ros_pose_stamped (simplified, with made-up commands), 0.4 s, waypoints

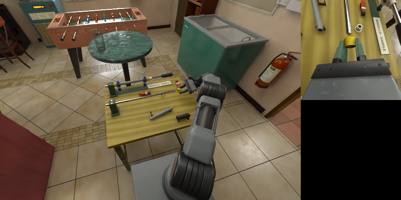R 564 -217 79, 16 87 -47, 94 1 34, 25. Camera 15 146 692, 63 -17 -75, -26 -97 0
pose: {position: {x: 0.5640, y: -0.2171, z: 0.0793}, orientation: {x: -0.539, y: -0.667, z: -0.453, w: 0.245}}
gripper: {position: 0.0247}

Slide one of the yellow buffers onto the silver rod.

pose: {position: {x: 0.5645, y: -0.1965, z: 0.0793}, orientation: {x: -0.539, y: -0.667, z: -0.452, w: 0.245}}
gripper: {position: 0.0005}
